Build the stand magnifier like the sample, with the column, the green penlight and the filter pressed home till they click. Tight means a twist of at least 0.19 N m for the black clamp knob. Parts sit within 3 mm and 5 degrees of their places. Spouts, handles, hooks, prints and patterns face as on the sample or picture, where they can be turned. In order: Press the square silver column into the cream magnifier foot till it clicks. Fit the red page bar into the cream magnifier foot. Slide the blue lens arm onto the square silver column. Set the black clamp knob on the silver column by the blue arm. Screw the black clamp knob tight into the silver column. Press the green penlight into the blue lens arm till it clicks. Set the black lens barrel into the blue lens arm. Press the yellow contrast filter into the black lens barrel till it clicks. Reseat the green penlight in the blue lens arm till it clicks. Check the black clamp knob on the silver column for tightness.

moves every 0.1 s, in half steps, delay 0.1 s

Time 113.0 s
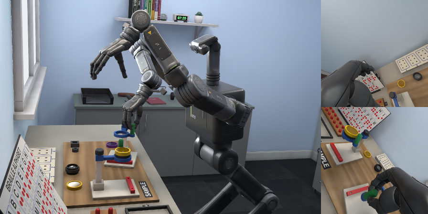C515 R480623624499600501426500433010t516534624i525560625m508558625r490543556l478541551e481547713 L460559571500600500591500542096t515512623i521394624m504394625r487393622l472396602e534567569

Rt502526489m498487493
Rt503529487i497487495m498485492
Rt504531485i497485494m498483491
Rt504530486i497486494m498484491
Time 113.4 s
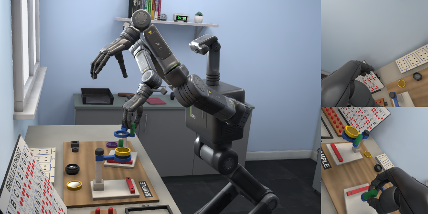C515 R480623624499600501426500433010t516534624i525560625m508559626r490543556l478542551e481547713 L460559571500600500591500542096t515512623i521394624m504394625r487393622l472396602e534567569

R505494503t503528488i496487495m497485492
R509494503t502526489i496488495m497486493
R512494505t502524490i497488496
R510494505i498488496m499487494
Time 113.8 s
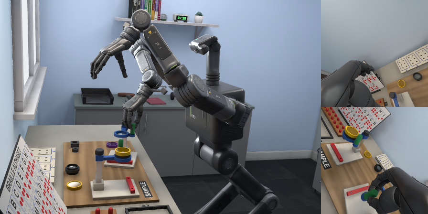C515 R481622624499600501426500433010t515534624i523561625m506559625r490543556l478542551e481547714 L460559571500600500591500542096t515512623i521394624m504394625r487393622l472396602e534567569

R507496504t502523491
Rt502522491i498489496
R502496501
R498496501t502521492m499488494
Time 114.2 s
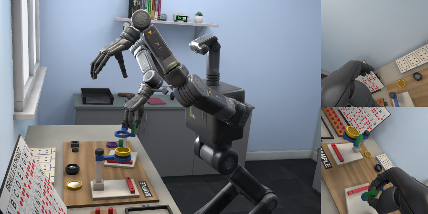C515 R481622625499600501426499433010t515534624i523561625m506559626r490543556l478542551e481547714 L460559571500600500591500542096t515512623i521394624m504394625r487393622l472396602e534567569

hold
hold
hold
hold
Li501500500r500508501l500501501
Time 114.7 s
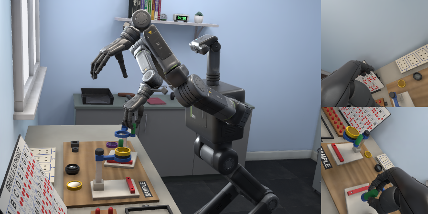C515 R481622624499600501426500433010t515534624i523560625m505558625r490543556l478542551e481547714 L460559571500600500591500542096t515512623i521394624m504394625r487393622l472396602e534567569

Li502500500m501500500r500538496l502520507
Li502500500m502500500r502562471l505552498
Lr502552451l507562471
Lr503524452l505539452
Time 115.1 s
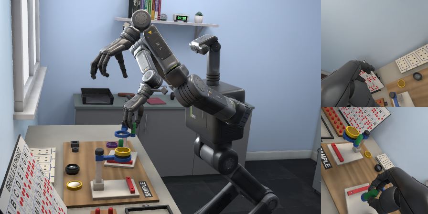C515 R481622624499600501426500433010t515534624i523560625m505558625r490543556l478542551e481547714 L460559571500600500591500542096t515512623i523395624m506394625r489456593l477450598e534567569

Ll502512465
Ll500499484
hold
Rt500511497i499494499m500494498 L497510505t500495501i500509501m500506500r500500499l500499497
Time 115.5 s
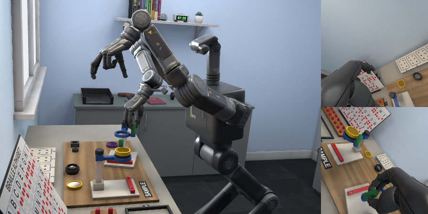C515 R481622624499600501426500433010t515534624i523560625m505558625r490543556l478542551e481547714 L460559571500600500591500542096t515512623i523394624m506394625r490460567l479461561e534567569

Rt500501500i500499500m500499500 L488532510t500489501i500514501m500511500
Rt500499500i500501500m500501500 L477556515500498500500t500489501i501512500m500512500
Rt500499499i500502499m500502499 L468574520t500494500i501504500m500505500
R502496501t500499499i500502499m500502499 L463586524500498500500t500495500i500502500m500505500
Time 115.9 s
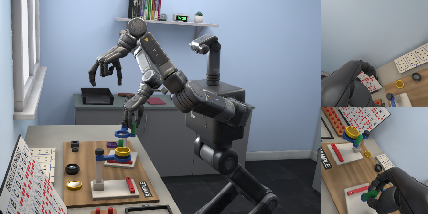C515 R481622624499600501426500433014t515532624i524562625m505560625r490543556l478542551e481547714 L455571574500600500590500543079t515501624i524409625m506406625r490460566l478461560e532575567

R502494501t500498500i500503500m500502500 L463590524500496500500t500496500i500503500m500502500l501500499
R502484501t500492500i500508500m500509500r500500503l500498503 L464590526t500491501i500506500m500505500r500500498l501500498
R501470504t500488500i500512500m500513500r500499504l500499503e509488510 L464590526500498500500t500497500i500501500m500501500r499500500l501500500
R498458515i500508500m501511500r500496505l501498506e510486526 L462590526500498500500t500501500i500498500m500501500r500500501
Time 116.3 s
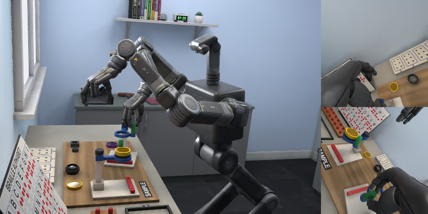C515 R481619624499600501426500433030t515524624i524570625m505568625r490542559l478541553e482546715 L447591578500600500589500545068t515494625i524413625m506410625r490460565l479461559e528588567

R494448537r500498505l500499503e509488552 L461590524501496502500r500500501l500500501e488546508
R490454564500498500500r500500504l500500503e504496576 L463588524
R484466584r500501503l500500502e502506598 L463590524500498500500
R481480596500498500500r500500502e503518606 L462590526500498500500
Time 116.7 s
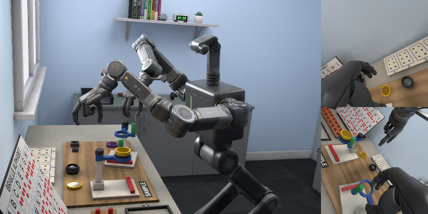C515 R478610637499600500427499432040t515519624i524574625m506574625r490541564l478540558e483544730 L438611583500600501588500547072t515497625i524410625m506410625r490460566l479461560e525598569

R480488600r500500502l500500501e506528609 L461590524498496501500
R479490598500498500500l500500501e509536608 L463590522
R481490598r500500501e515544606 L465592521501498502500
R481488598502498499500e520552602 L466592521501498502500
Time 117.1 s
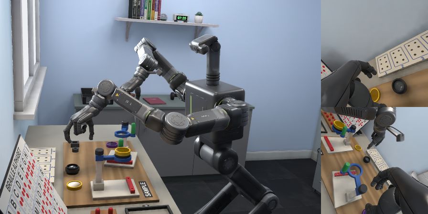C515 R473607658499600499428499431040t515519624i524574625m506574625r490541566l478540559e486552755 L429632588500600500587500549072t515497625i524410625m506410625r490460566l479461560e522607575

R481490598l501499501 L470592517500496500500
R481490596500498500500e521580590 L477576513
R483490595 L488560508
R484492586502498499500 L497538503
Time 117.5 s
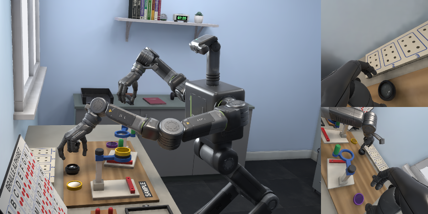C515 R468606680499600499429499430040t515519624i524574625m506574625r490540566l479539560e491569776 L423650592501600500587500550072t515497625i524410625m506410625r490460566l479461560e520615581

R487492569 L502514499
R492492544
R498494520 L503498497
hold
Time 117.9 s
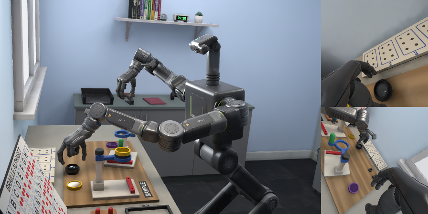C515 R466605691500600500429500429040t515519624i524574625m506574625r490540566l479539560e495577783 L423652592500600500587500550072t515497625i524410625m506410625r490460566l479461560e520616581

hold
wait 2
R504498499
R505498496 L504494499
L504492499
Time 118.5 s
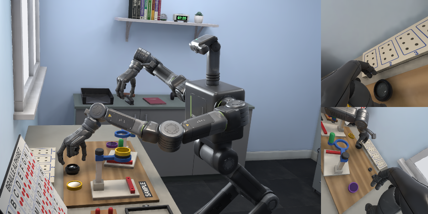C515 R466605691500600500429500429040t515519624i524574625m506574625r490540566l479539560e495577783 L423652592500600500587500550072t515497625i524410625m506410625r490460566l479461560e520616581

R504496499
hold
hold
L501508498t500499500i500501500m501501500
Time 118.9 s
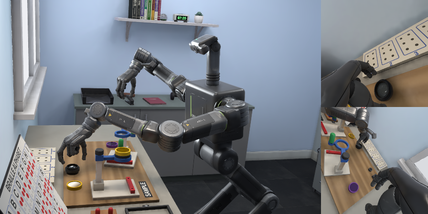C515 R466605691500600500429500429040t515519624i524574625m506574625r490540566l479539560e495577783 L423651592500600500587500550072t515497625i524410625m506410625r490460566l479461560e520616581

L500520494t500496500i500503500m500502500l500500499
L500528494t500499500i500501500m500501500l500501500
L501530498
L502526499501498502500i500499500
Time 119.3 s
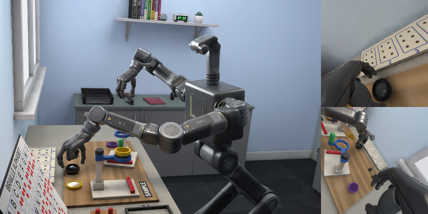C515 R466605691500600500429500429040t515519624i524574625m506574625r490540566l479539560e495577783 L423657591500600500587500550069t515495625i524412625m506411625r490460566l479461560e520619582

L502518499
L502508499l500499500
L502502499
hold
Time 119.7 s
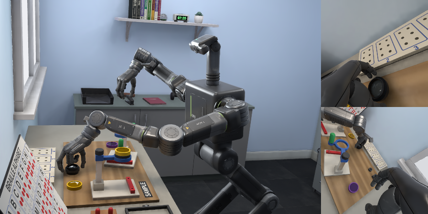C515 R466605691500600500429500429040t515519624i524574625m506574625r490540566l479539560e495577783 L423660591500600500586500551069t515495625i524411625m506411625r490460566l478461560e521620582

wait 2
L504498499t500498500i500503500m500503500
L504500499t500496500i500505500m500505500
Li500505500m500505500
Lt500496500i500505500m500505500
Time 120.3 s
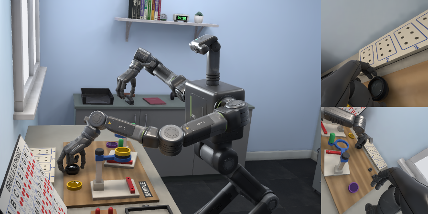C515 R466605691500600500429500429040t515519624i524574625m506574625r490540566l479539560e495577783 L423660591500600500586500551062t515492625i524416625m506415625r490460566l478461560e521621582

Lt500496500i500505500m500505500
Li500505500m500505500
Lt500496500i500505500m500505500
Lt500501500i499500500m500502500
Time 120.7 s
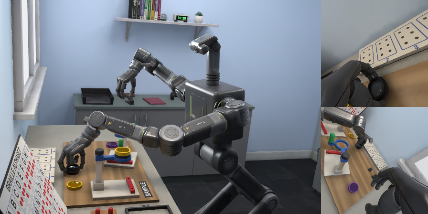C515 R466605691500600500429500429040t515519624i524574625m506574625r490540566l479539560e495577783 L423660591500600500586500551054t515490625i524421625m506421626r490460566l478461560e521621582

Lt500496500i500501500l501500499
L502494499t500491499i500503500m500503499r500500497l501500498
L504480501t500487499i500505500m500504499l501500497
L510464505500498500500m500505499r500500497
L528446517500494500500t501488499i499508499m500507499r500500497l501500497
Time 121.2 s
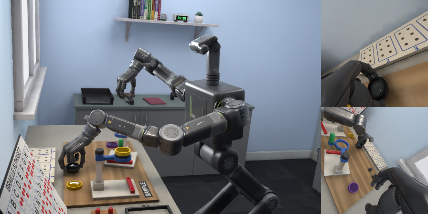C515 R466605691500600500429500429040t515519624i524574625m506574625r490540566l479539560e495577783 L424657591500600500586500551053t515488624i524421626m506420625r490460563l479461557e521619581

L544434529500490500500r500500497e506480479
L553430536500488500500r500500497l500500498
L558436539500488500500r500500497l500500498
L561436542500488500500
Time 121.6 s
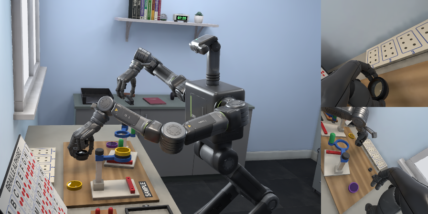C515 R466605691500600500429500429040t515519624i524574625m506574625r490540566l479539560e495577783 L434643599499600500581501558052t515488624i524421625m506421625r490460560l479461554e522616577

L561436542499488498500r500499498l500499498e500470492
L563438542499488498500e498444486
L563438544499488498500e500426485
L563438544502488499500r499499499l500499499e501418489
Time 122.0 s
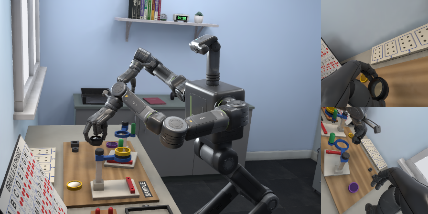C515 R466605691500600500429500429040t515519624i524574625m506574625r490540566l479539560e495577783 L447630608499600499576501565052t515488624i524421625m506421625r490459558l479460552e522606574

L565438543502488499500e501412496
L568444544501488498500e502412501
L566450547501488498500r500499499l500499499e505410509
L566472547499488498500e504428513
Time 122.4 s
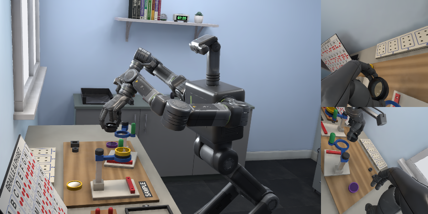C515 R466605691500600500429500429040t515519624i524574625m506574625r490540566l479539560e495577783 L460618618499600500570501572052t515488624i524421625m506421625r490458557l478458551e524587574

L563500544499488498500e502450514
L542526527501490498500e502470508
L517538509e502480506
L506526500
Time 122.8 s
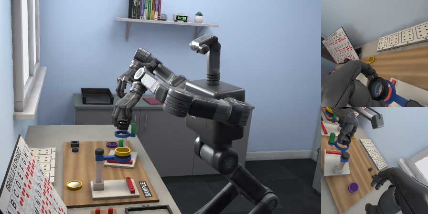C515 R466605691500600500429500429040t515519624i524574625m506574625r490540566l479539560e495577783 L469623625500600500565500576052t515488624i524421625m506421625r490458556l478458551e524579575

hold
L502498499
R504498499
hold
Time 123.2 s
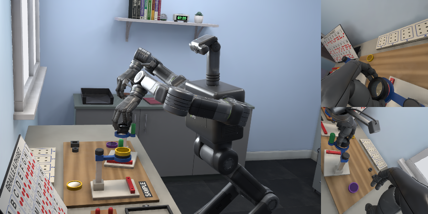C515 R466605690500600500429500429040t515519624i524574625m506574625r490540566l479539560e495577783 L469624625500600500565500576052t515488624i524421625m506421625r490458556l478458551e524579575

hold
L503500497
hold
L501498498
hold
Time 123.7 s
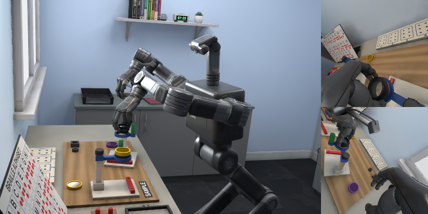C515 R466605690500600500429500429040t515519624i524574625m506574625r490540566l479539560e495577783 L469624625500600500565500576052t515488624i524421625m506421625r490458556l478458551e524580575

hold
hold
L504498499501498502500
L503500495499498504500e504490499
L501502496e504484501
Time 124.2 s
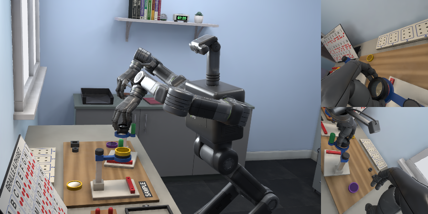C515 R466605690500600500429500429040t515519624i524574625m506574625r490540566l479539560e495577783 L469624624499600500564501577052t515488624i524421625m506421625r490458556l478458551e525579575

L501502498e504484501
L502506499e502490501
L502508499e502488501
L504508499e502490501
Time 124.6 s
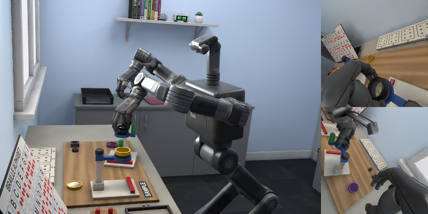C515 R466605690500600500429500429040t515519624i524574625m506574625r490540566l479539560e495577783 L469626624498600500564501577052t515488624i524422625m506421625r490458556l478458551e525576575

L504510499e501494502
L502506499e502492501
L504508499t502487499r500499500e500496500
Le502496499
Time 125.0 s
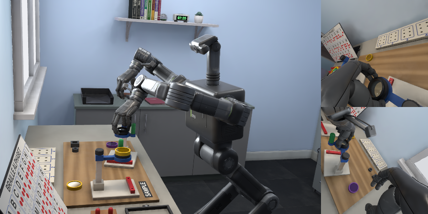C515 R466605690500600500429500429040t515519624i524574625m506574625r490540566l479539560e495577783 L469628624498600499564502577052t515488624i524421625m506421625r490458556l478458551e526575575

L502498499
hold
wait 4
Lt500489499i499506499m500505499
L504500499t500495500i500502500m500502500
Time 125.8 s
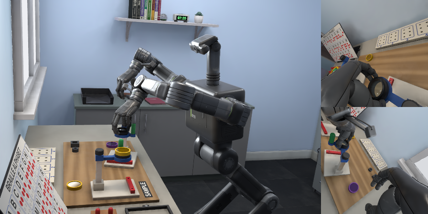C515 R466605690500600500429500429040t515519624i524574625m506574625r490540566l479539560e495577783 L469628624498600499564502577052t516488625i524421625m506421625r490457556l478458551e526574576

Lt500501500i500499500m500499500
L502498499t500501500i500499500m500499500
L502494499t500501500i500498500m500498500
L502490499t500502500i500498500m500498500
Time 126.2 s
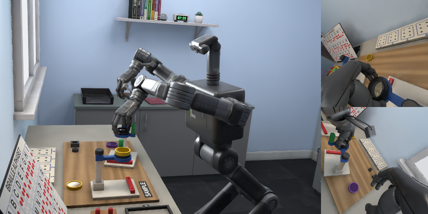C515 R466605690500600500429500429040t515519624i524574625m506574625r490540566l479539560e495577783 L469628624498600499564501577055t516490625i524420625m506420625r490457556l478458551e526574576

L504476499t500504500i500495500m500495500
R504496499 L501462496t500507500i500491500m500491500r500502504l500500503
L492446481500494500500t499504500r500501504l501502505e515462502
L483442463500486500500r500501507l501503506e520454502
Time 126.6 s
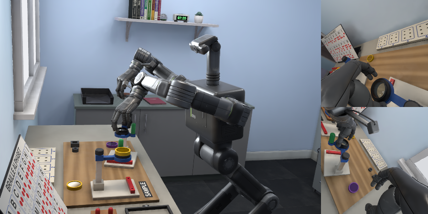C515 R466605690500600500429500429040t515519624i524574625m506574625r490540566l479539560e495577783 L468622624498600500564501577068t516496625i524412626m506413625r490458558l478458553e527570576

L467466439500482500500r500501505l500501503e513478496
L457502421500482500500r500501505l500500502e508506485
L453526414500482500500r500500502l500500502
L454536418500482500500r500500502l501501503
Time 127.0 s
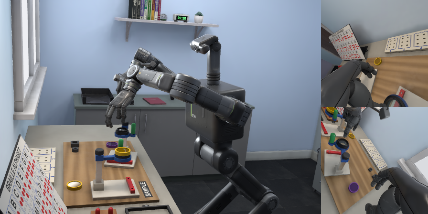C515 R466605691500600500429500429040t515519624i524574625m506574625r490540566l479539560e495577783 L460618610499600500553501585071t515496625i524410625m506410625r490460565l478460557e530569574

L455542421500482500500l500500501
L458542423501482502500l500500501
L458542423501482502500
L457544421498480501500
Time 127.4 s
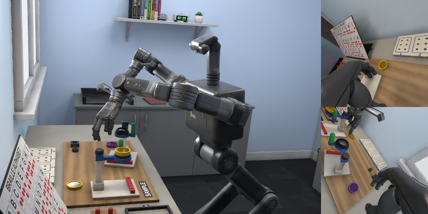C515 R466605690500600500429500429040t515519624i524574625m506574625r490540566l479539560e495577783 L450627592499600500541500591071t515496625i524410625m506410625r490460566l478461559e527577572

L458544423498482501500
L458544423498482501500
L459548425501482502500
L460554429501482502500
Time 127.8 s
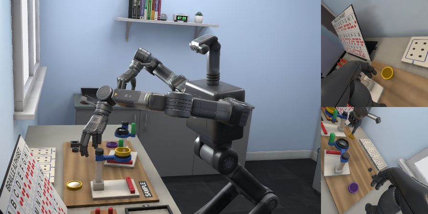C515 R466605690500600500429500429040t515519624i524574625m506574625r490540566l479539560e495577783 L441638575500600500527500596071t515496625i524410625m506410625r490460566l478461560e523586575

L463560434498482501500
L470564448498484501500
L482560468499488502500
L493546485499492502500
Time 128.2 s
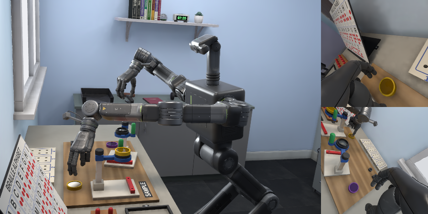C515 R466605690500600500429500429040t515519624i524574625m506574625r490540566l479539560e495577783 L433651562501600500515500599071t515496625i524410625m506410625r490460566l478461560e516597585

L499524496
hold
hold
hold
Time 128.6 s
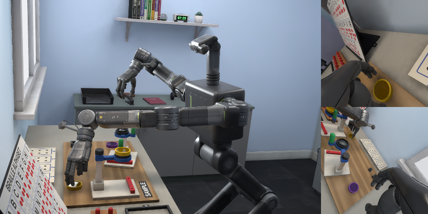C515 R466605690500600500429500429040t515519624i524574625m506574625r490540566l479539560e495577783 L432656561500600499513501599071t515496625i524410625m506410625r490460566l478461560e515600587

hold
hold
L502498501
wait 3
L503510497t500499500i500501500m500501500
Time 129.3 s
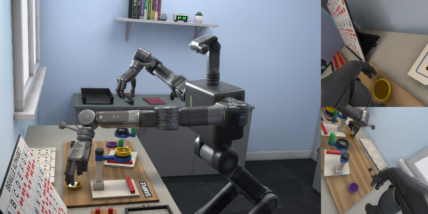C515 R466605690500600500429500429040t515519624i524574625m506574625r490540566l479539560e495577783 L432656561500600499513501599071t515496625i524410625m506410625r490460566l478461560e515600587

L505524494502500499500t500493500i500504500m500504500r500500498l501500499
L503528497t500498500i500501500m500501500r500500499l501500500
L501524498t500501500
L504512499r500500501
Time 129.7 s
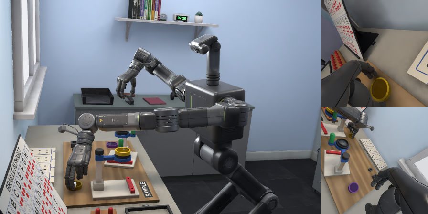C515 R466605690500600500429500429040t515519624i524574625m506574625r490540566l479539560e495577783 L432661561500600500513500599065t515493625i524412625m506412625r490460565l479461559e515603588

hold
hold
L502498499
hold
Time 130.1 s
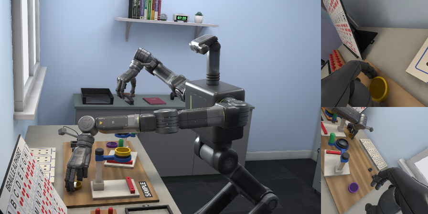C515 R466605690500600500429500429040t515519624i524574625m506574625r490540566l479539560e495577783 L433662560500600500513500599068t515495625i524412625m506412625r490460566l479461560e515603588

hold
L504500499t500498500i500503500m500503500
Lt500496500i500505500m500505500
Li500505500m500505500
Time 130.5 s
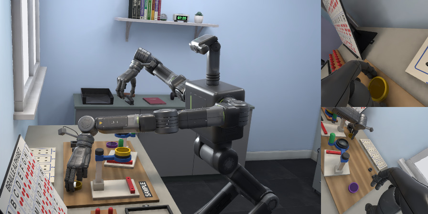C515 R466605690500600500429500429040t515519624i524574625m506574625r490540566l479539560e495577783 L432663561500600500513500599066t515494625i524413625m506413625r490460566l479461560e515603588

Lt500496500i500505500m500505500
Lt500496500i500505500m500505500
Lt500496500i500505500m500505500
Lt500496500i500505500m500505500
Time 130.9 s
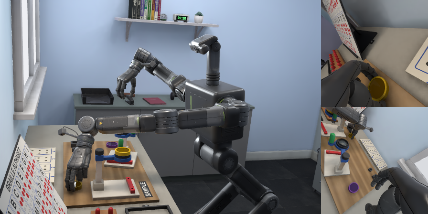C515 R466605690500600500429500429040t515519624i524574625m506574625r490540566l479539560e495577783 L432663561500600500513500599055t515489625i524420625m506420625r490460566l479461560e515603588

Lt500501500i500501500m500505500
Lt500500499m500501500
L502496499t500494499i499502499m500501499r500500499l500500499
L502482501t501488499i499505499m500503499r500500497l500500497
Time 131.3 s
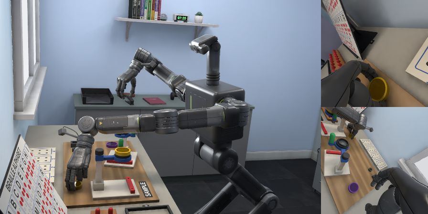C515 R466605690500600500429500429040t515519624i524574625m506574625r490540566l479539560e495577783 L432663561500600500513500599053t515490624i524421625m506423626r490460566l479461560e515603588

L504464505500502500500t501487500i499506500m500505499
L506446521500506500500i500506500r500500497l501500497e510460478
L511436543500510500500t500488499i500508499m500507498r500500497e513448475
L513436559500512500500m500507499r500500497l500500498
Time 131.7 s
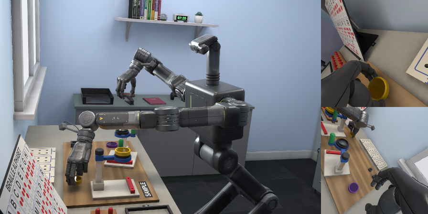C515 R466605690500600500429500429040t515519624i524574625m506574625r490540566l479539560e495577783 L433654564500600500516500599051t515487625i524421626m506422625r490460562l479460556e517596584

L513442569500512500500r500500497l500500498
L514450575500512500500
L513452578500512500500t501487499i499506500m500505499r500499497l500499498
L517452576502512499500
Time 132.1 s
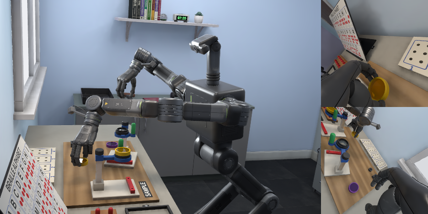C515 R466605690500600500429500429040t515519624i524574625m506574625r490540566l479539560e495577783 L435642580500600499525501597050t515488625i524422625m506423625r491460559l479460554e518588583

L521454577502512499500
L527454575502512499500r499499498l500499498e506464507
L535454573500512500500
L543454566500512500500
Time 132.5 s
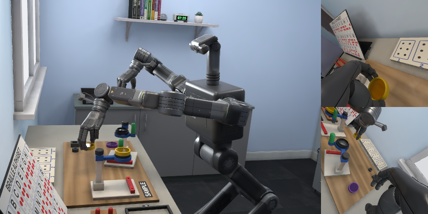C515 R466605690500600500429500429040t515519624i524574625m506574625r490540566l479539560e495577783 L439633597500600500534501594051t515488625i524422626m506423625r490459557l478459552e519580584

L552454562502512499500r500498499
L558456556502512499500
L563456550502512499500e518464490
L565458549500512500500e519462492
